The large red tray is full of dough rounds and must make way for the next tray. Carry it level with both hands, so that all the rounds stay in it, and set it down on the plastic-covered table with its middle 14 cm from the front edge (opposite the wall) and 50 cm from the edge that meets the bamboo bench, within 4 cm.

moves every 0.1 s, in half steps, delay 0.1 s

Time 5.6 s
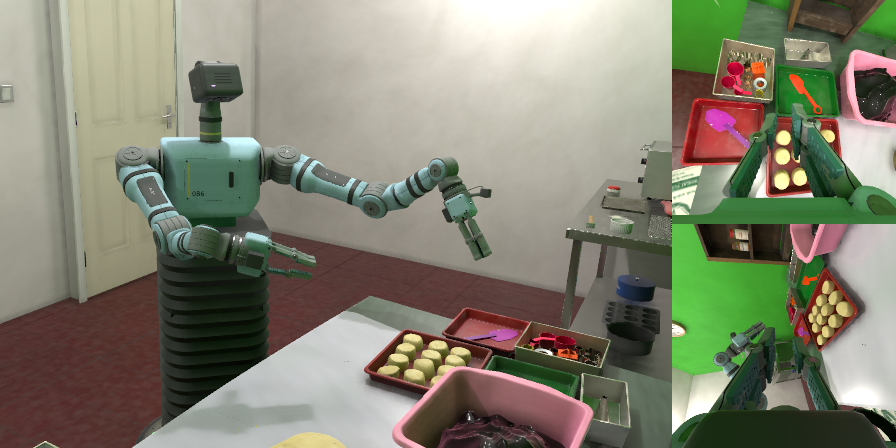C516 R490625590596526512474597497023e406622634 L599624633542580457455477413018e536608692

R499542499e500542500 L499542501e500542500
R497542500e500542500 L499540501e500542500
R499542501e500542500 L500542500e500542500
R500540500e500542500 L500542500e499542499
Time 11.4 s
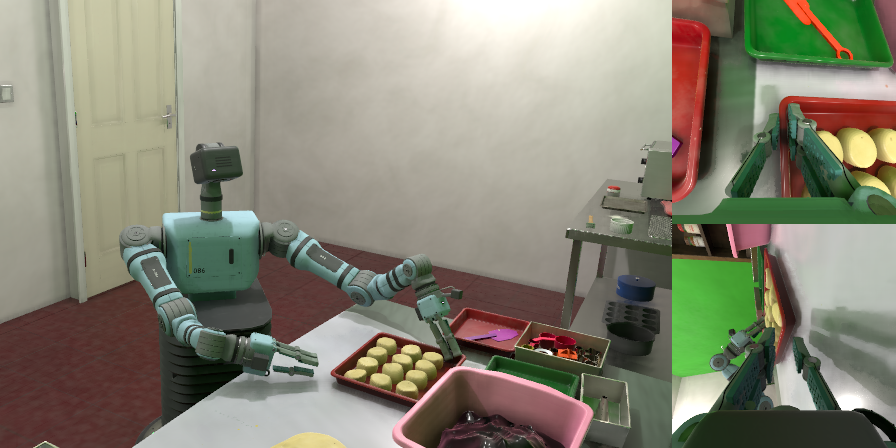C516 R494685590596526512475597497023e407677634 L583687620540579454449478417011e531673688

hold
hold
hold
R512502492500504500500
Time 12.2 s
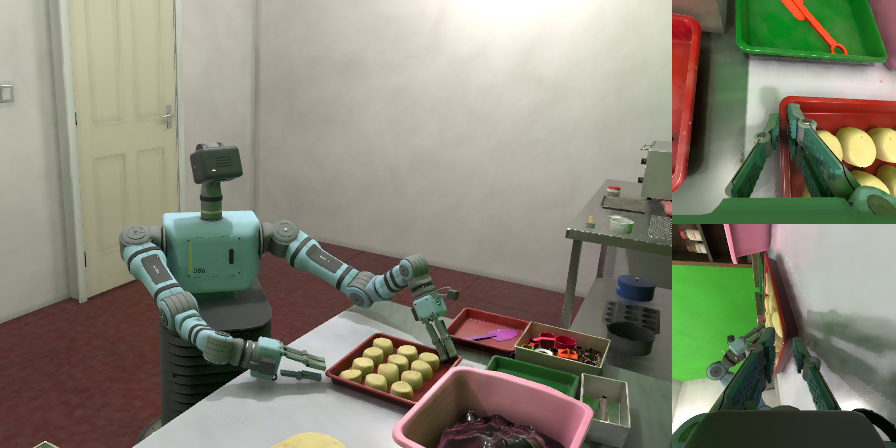C516 R499686588597524509476597498023e409672633 L582687620539579453448477418011e530674688

R520504499499506501500
R513504498
R508502500
hold
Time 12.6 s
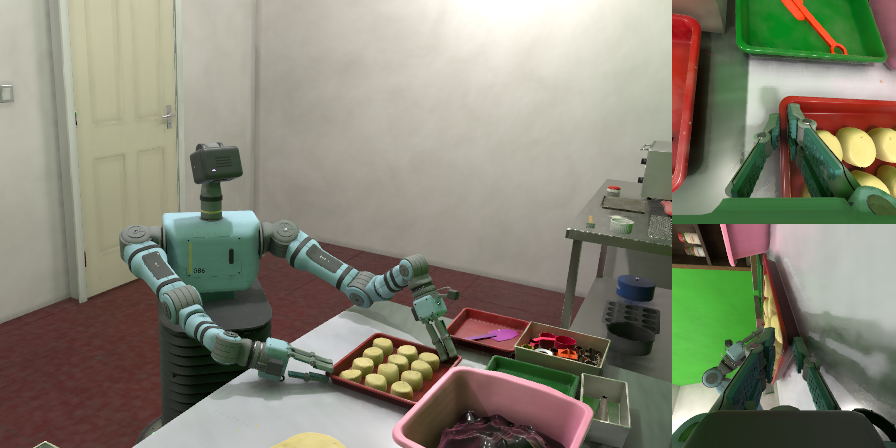C516 R503687589597525506475597498023e411668633 L582687620539579453448477418011e530674688

hold
hold
R500500497500500500477
hold
hold
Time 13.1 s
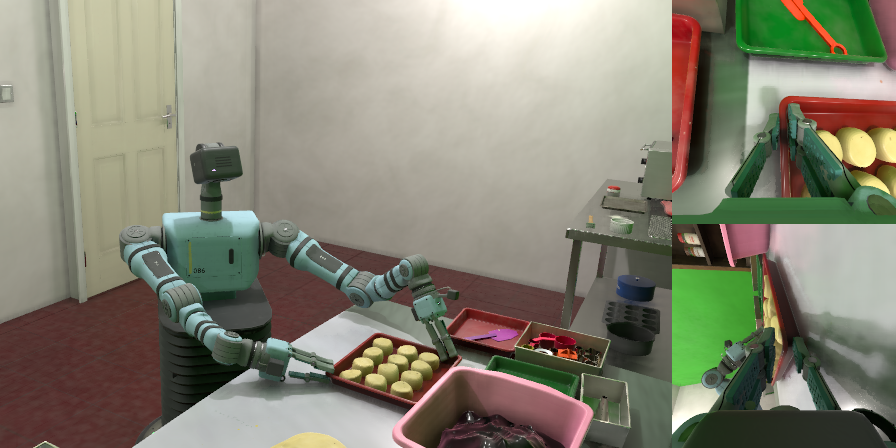C516 R503687588597525506475597498020e411666632 L582687620539579453448477418011e530674688

R500500500 L499502499501502501500
hold
R501502501500500500500
hold
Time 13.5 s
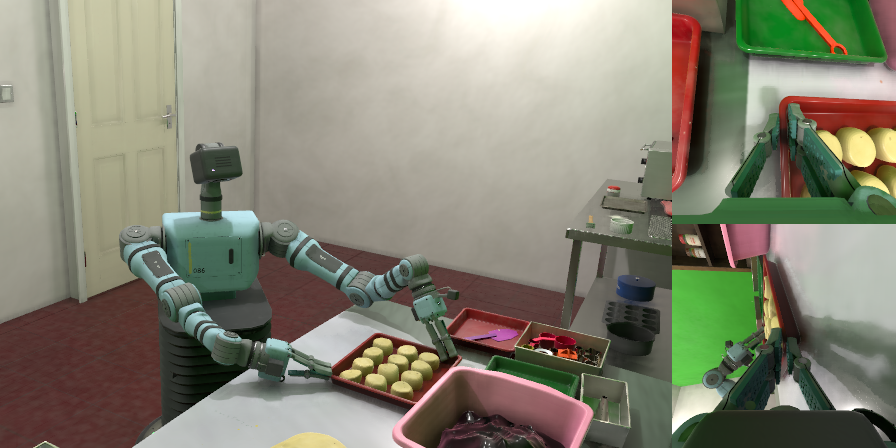C516 R503687588597525506475597498005e411666632 L582687620539579453448477418011e530674688

hold
R497492500 L493494499501500501500
R491484498 L484484499501498501500
R479472494500498500500 L472472498501496501500
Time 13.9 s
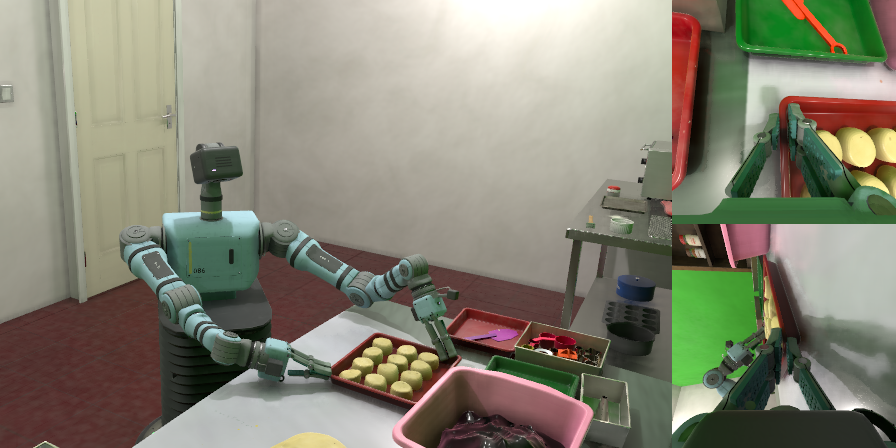C516 R502687588597525506475597499005e411667632 L581687620539580454448477417011e530674688

R469464493499496499500 L460460499500496500500
R464462494 L457458499500496500500
R469470496497496500500 L462466497500496500500
R480480498 L477480498
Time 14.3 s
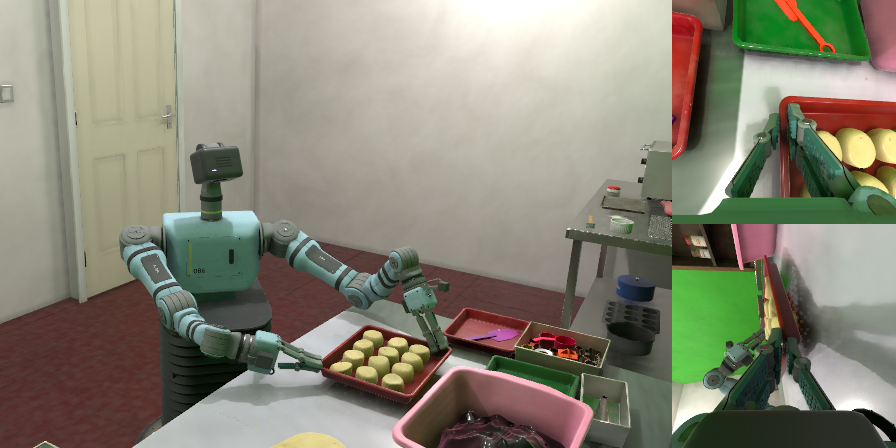C516 R496681586597525508475597499005e408671632 L574681619540580455451478416010e529674685

L490488499
hold
hold
hold
R499488504e501492501 L496484502e500492497
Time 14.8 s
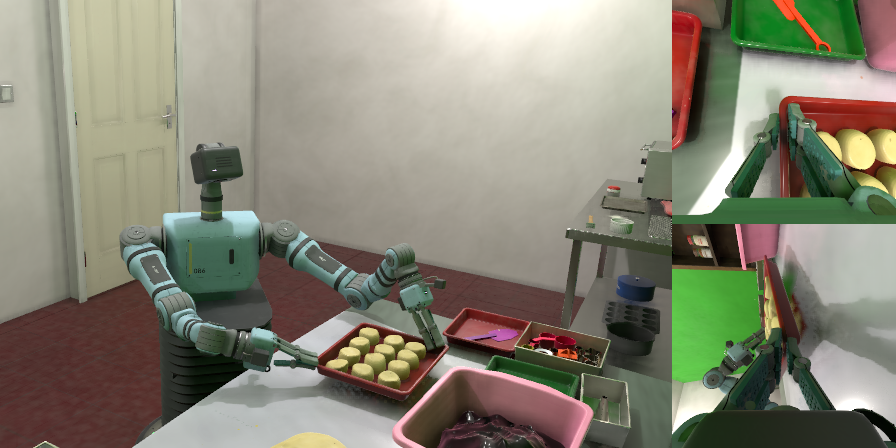C516 R495679585596525508475597498005e407672632 L572680619540580456451478416010e528674684

R499474504e501478501 L496470502e500478497
R500456506e503462500 L497454500e498460496
R499444504e503450500 L497440500e498450493
R500440503e501448499 L496436502e498448493
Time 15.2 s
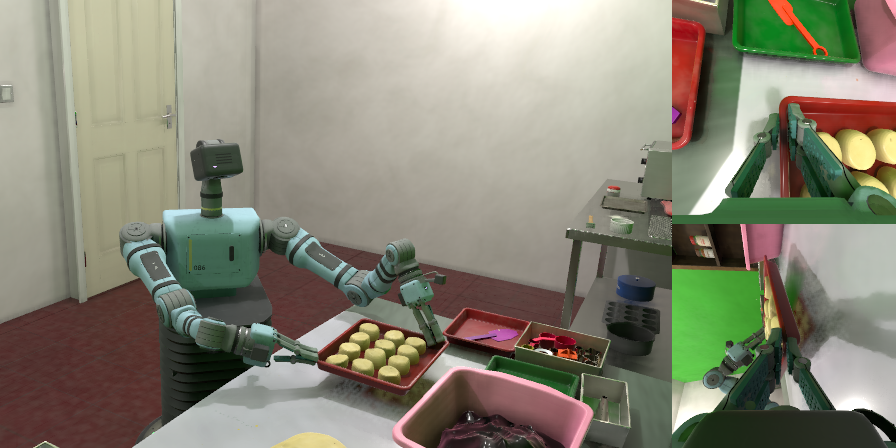C516 R494675585596525508475597499005e407669632 L572675619540580456451478416010e528670683

R500450503e501454499 L496448502e500456497
R500456503e501458501 L497454500e499460499
R502458504e501458501 L497454500e499458499
R500454506e501456501 L497452500e499458499
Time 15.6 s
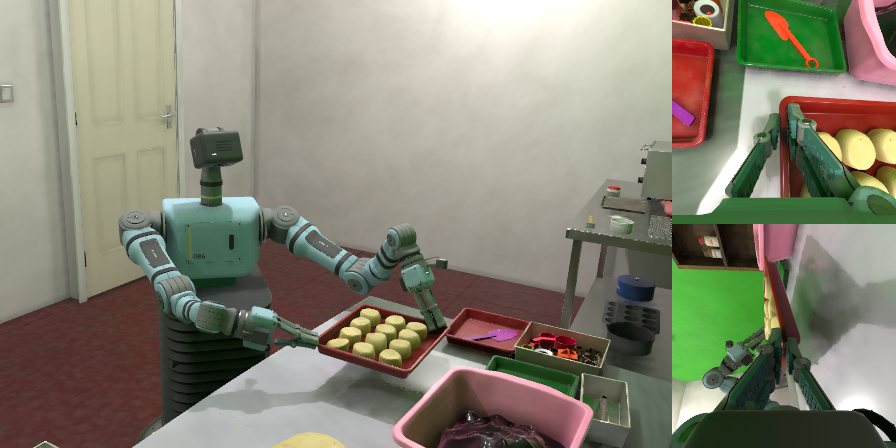C516 R494665585596525508475597498005e407659631 L572665619540580456451477416010e528661683

R499452504e501454501 L496450502e499456499
R499452504e500454500 L496450502e499456499
R500458503e500454500 L496454502e500458500
R500470503e501460501 L497466500e499466504
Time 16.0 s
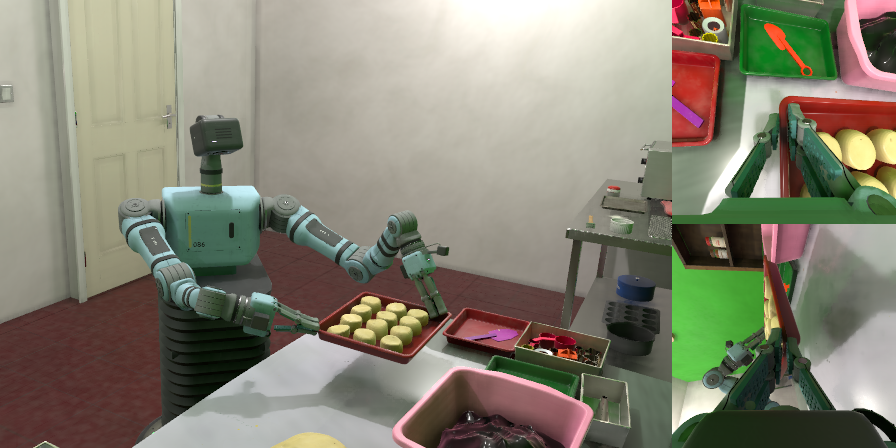C516 R494657585596525508475597498005e407651631 L572657619540580456451478416010e528652683

hold
hold
hold
R500494503
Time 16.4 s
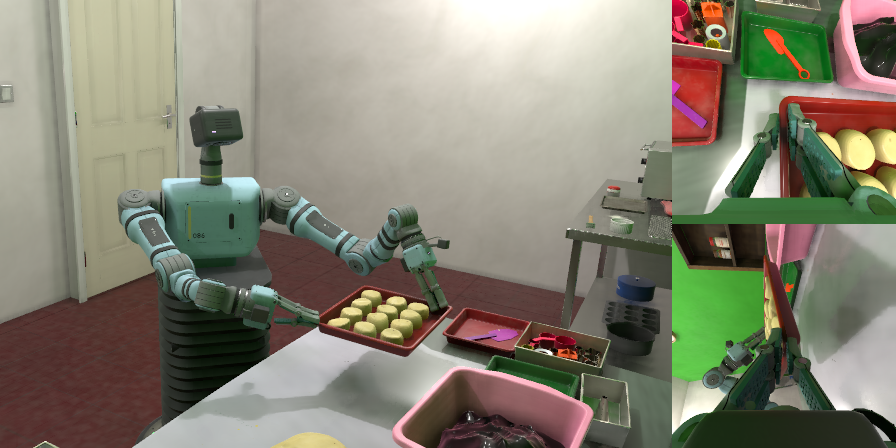C516 R494653585597525508475597498005e407646632 L572653619540580456451478416010e528648684

hold
R496496504 L493492502
R489498503 L486496501
R475504501 L473502497
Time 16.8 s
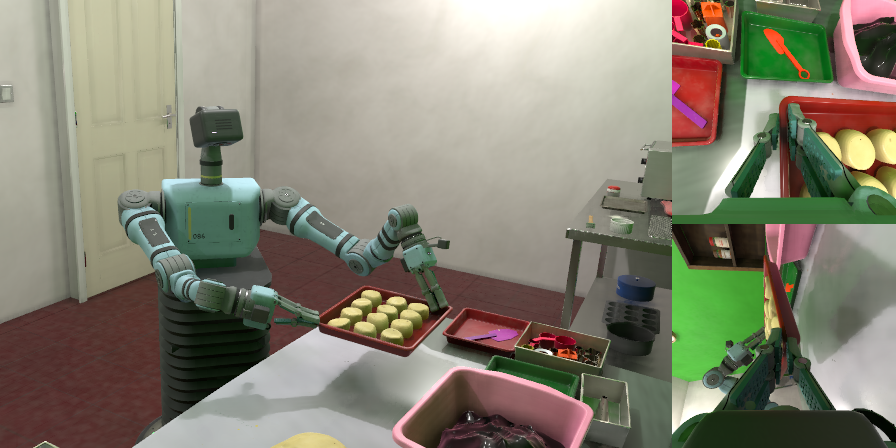C516 R494653585596525508475597498005e407646632 L572653619540580456451478416010e528648684

R453512498 L452510493
R435520494 L432518491
R418528492499500499500 L416524488
R410534491 L409532487
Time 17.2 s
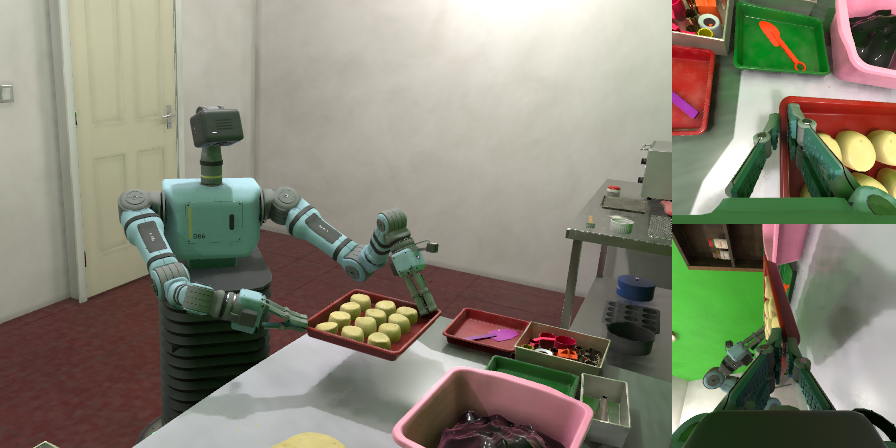C516 R486656584596525508475597498005e403653632 L564656618541580455452477415010e526653683

R408540491 L406538487
R413544491499500501500 L410542488500502503500
R415552492 L412548487
R418556492 L416554488
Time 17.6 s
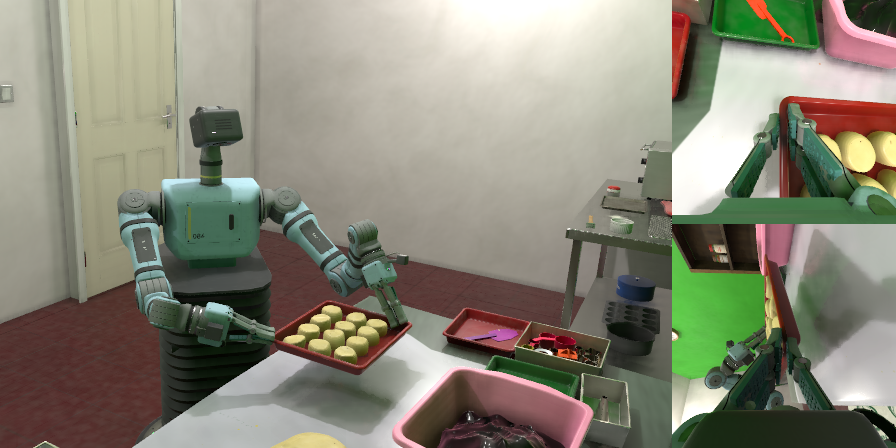C516 R468665582597524508476597499005e391664633 L546665615541579455451478416010e515664680

R428560493 L426558489
R440564494499502501500 L437560491501502501500
R459560497 L456556495
R474552498 L472548498500502503500
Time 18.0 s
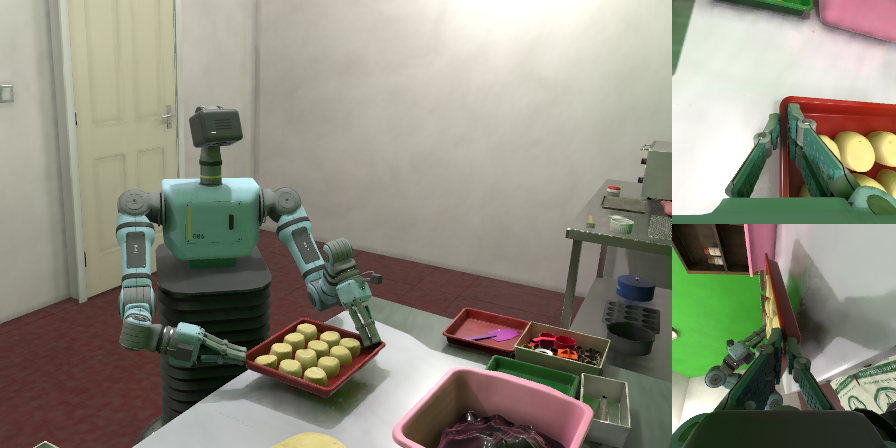C516 R452677581597524508476597499005e381670634 L531677613541579455451478416010e500676679

R489538500 L483536501
R496526502 L490522502
R499514501 L494512500
R501508501 L496504502
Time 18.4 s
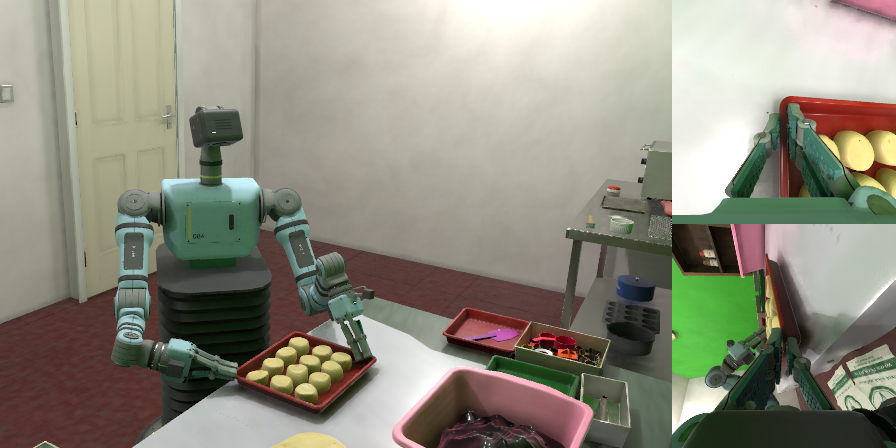C516 R449686580597524507476597499005e378671635 L527686612540580455451477416010e495680682

R503502500499500501500
R503500500
hold
hold
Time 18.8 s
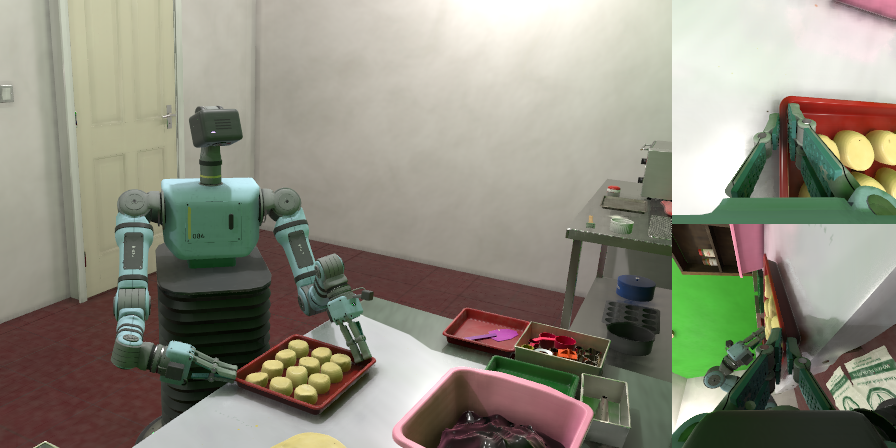C516 R448687580597524507476597498005e378671635 L527687612540579454450477416010e495681683

R503500500499500501514 L497500500501500501514
R503500500499500501512 L497500500501500501507
hold
hold
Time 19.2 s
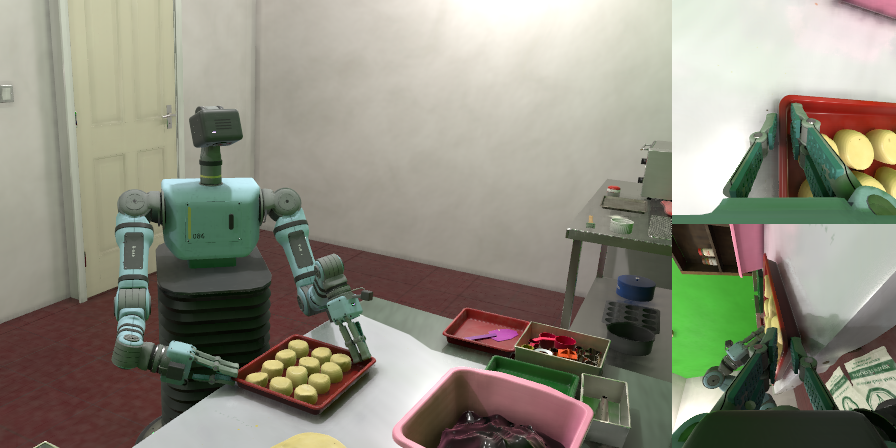C516 R449687580597525507476597498018e378671635 L527687612540580455451477416017e494681682

R497498500 L501498501
R489496500 L499490504
R476494500 L496478510500500497500
R463490499 L494464516497498494500
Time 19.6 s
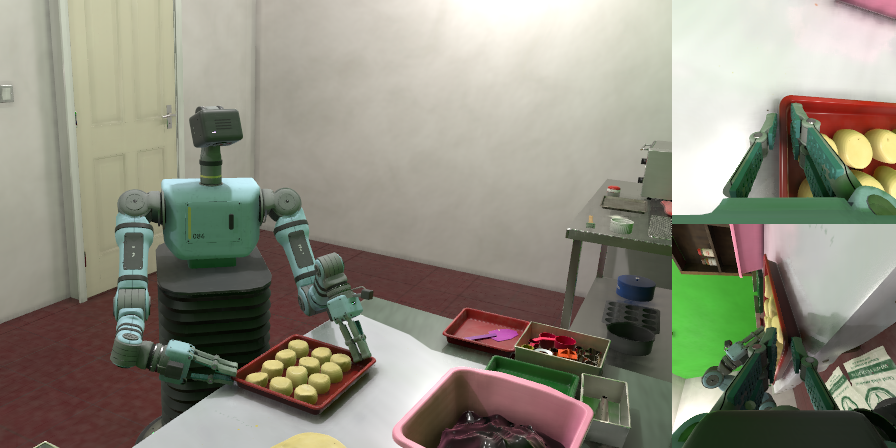C516 R448687580597525507475597498018e378671635 L527685613540580455450477416017e495680682

R452480496500500500512 L495448517492496488513
R446460497 L499430521488494478500
R449440496501500499540 L507420525485492472540
R457422499501498499540 L511416526483492471540
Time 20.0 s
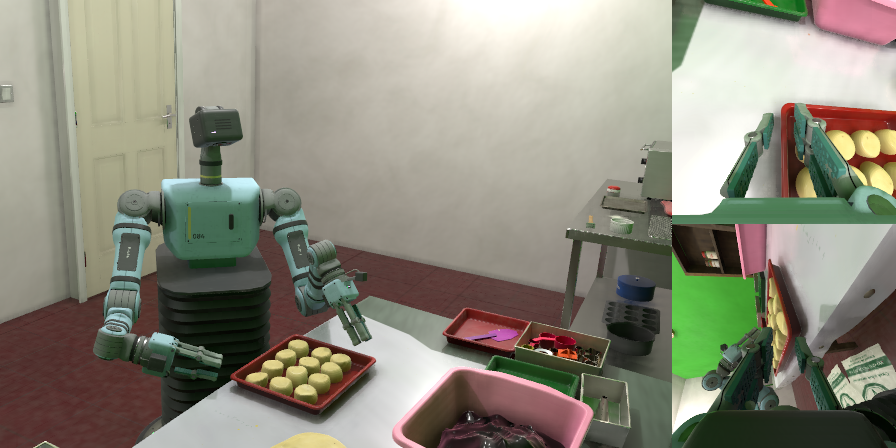C516 R438681580596526506474597498035e371672635 L526674617550571450450477417035e493681681

R470420500501498499540 L515426525486492474540
R482434499500498500540 L513444518489492479540
R490456499500498497529 L510464512494494486528
R496476499
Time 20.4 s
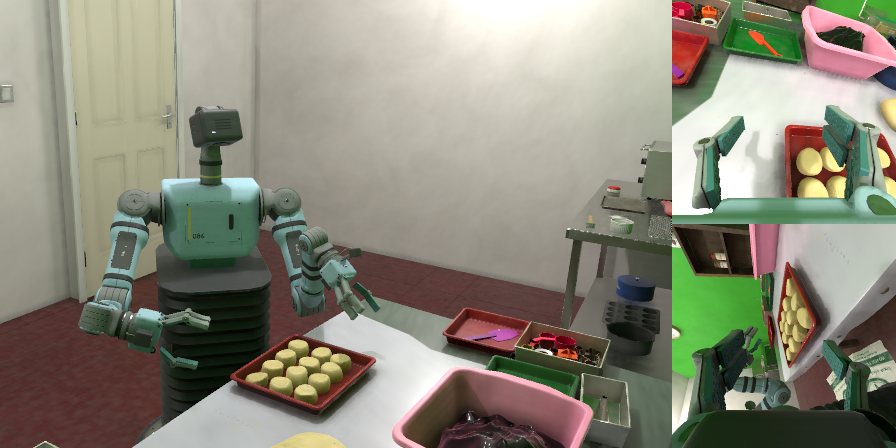C516 R432667579596526506474597498104e366670632 L528660621562558447450477417106e490680679

hold
R500498500500500500500
hold
L500498500
hold
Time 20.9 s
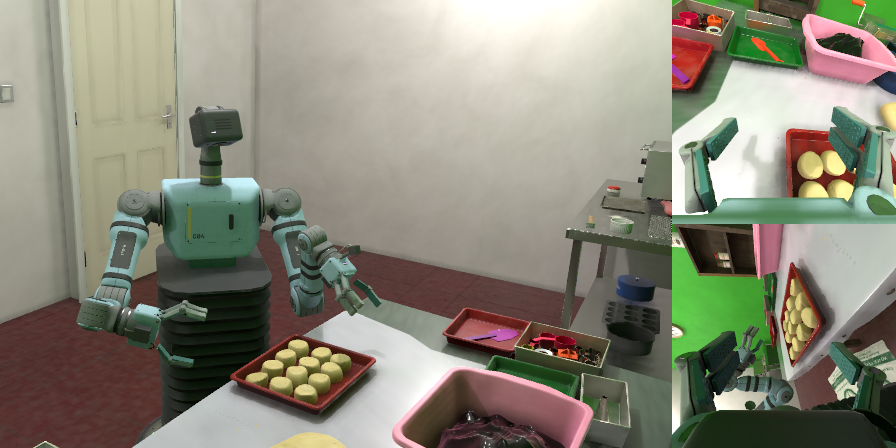C516 R431665579597525507475597498110e366669632 L529659622564556447450477416110e489680678

hold
hold
hold
hold
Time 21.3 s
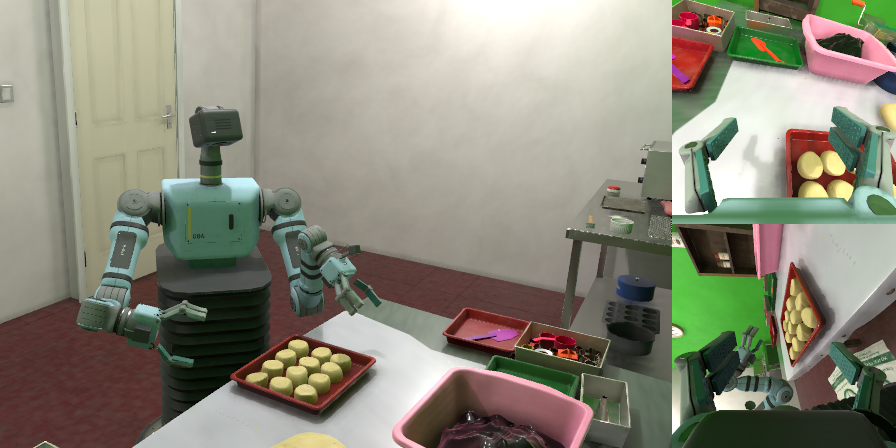C516 R431665579597525507475597498110e366669632 L529659622564556447450477416110e489680678

hold
hold
hold
hold
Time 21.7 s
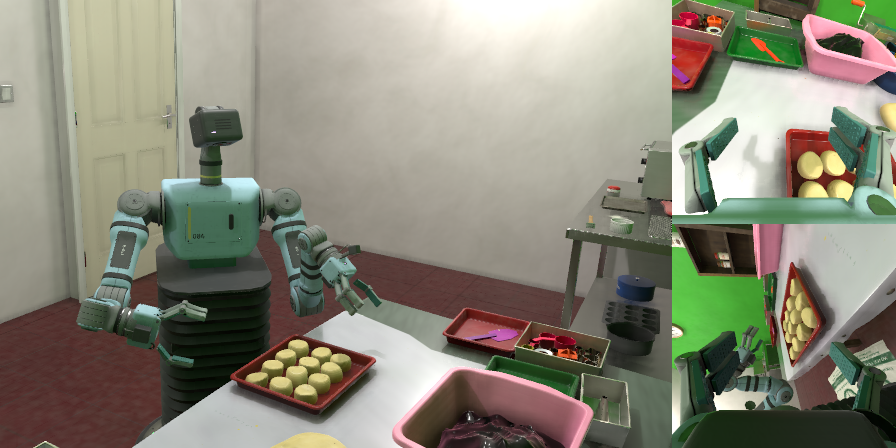C516 R431665579597525507475597498110e366669632 L529659622564556447450477416110e489680678

done
